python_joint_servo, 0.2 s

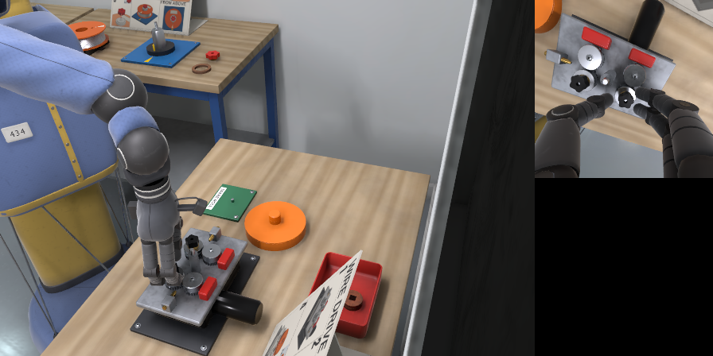R joints 137 3 -136 91 -47 47 -143, 800 50 120, -1 0 -100, 76 -65 0, 34, tips 0 -29 177, 15 28 178, -15 28 178. Torso joints 480. Base. Camera 1440 -158 809, -65 45 -61, 61 79 -6
arm.servo_j([2.390, 0.048, -2.376, 1.585, -0.816, 0.814, -2.495])
arm.gripper.move(0.034)
arm.move_thumb(0.000, -0.029, 0.177)
arm.move_index(0.015, 0.028, 0.178)
arm.move_middle(-0.015, 0.028, 0.178)
torso.move(0.480)
base.move(0.000, 0.000, 0.000)

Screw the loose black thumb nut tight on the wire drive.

arm.servo_j([2.389, 0.047, -2.378, 1.581, -0.816, 0.815, -2.497])
arm.gripper.move(0.024)
arm.move_thumb(0.000, -0.024, 0.177)
arm.move_index(0.015, 0.023, 0.178)
arm.move_middle(-0.015, 0.023, 0.178)
